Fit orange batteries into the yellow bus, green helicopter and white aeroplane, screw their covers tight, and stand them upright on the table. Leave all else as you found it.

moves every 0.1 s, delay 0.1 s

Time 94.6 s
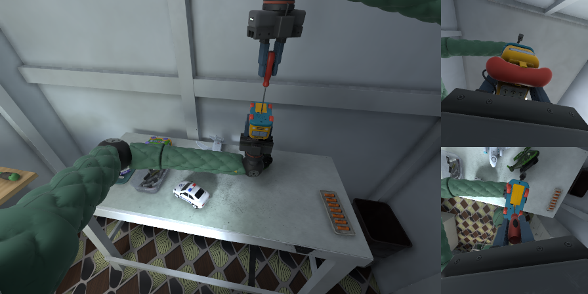C540 R532537367500600501600500508022e645508316 L533570372500400500401500516057e409603362 E509539

R501498498500555500500e500485493
R501498498500556500500
R500498498501556500500e498483492
R499499498500558501500e497482492
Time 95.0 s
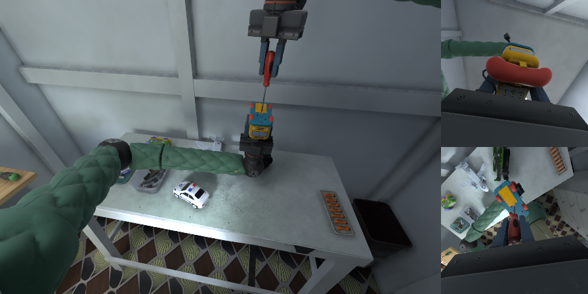C540 R533538367500600501573501432022e645500312 L533570372500400500401500516057e409603362 E509539

R499498498500559501500
R500498498500558501500e496482492
R500498498500559500500
R499498497500558500500e493480491
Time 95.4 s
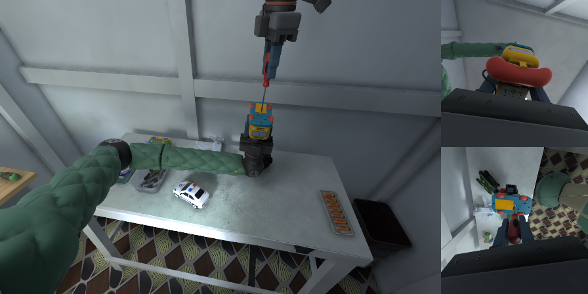C540 R533538367500600501495501400022e644490306 L533570372500400500401500516057e409603362 E509539

R498498498500559501500
R498498498500559501500e491479491
R498498498500559501500
R498498498500558500500e488477491
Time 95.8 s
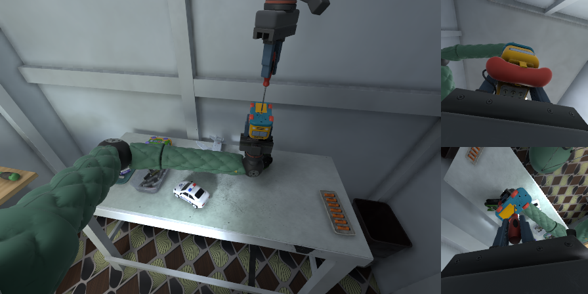C540 R533538366500600501419500441022e641480300 L533570372500400500401500516057e409603362 E509539

R498499498500557500500
R498498498500559501500e485475489
R498498499501559501500
R498498499501558500500e481476490
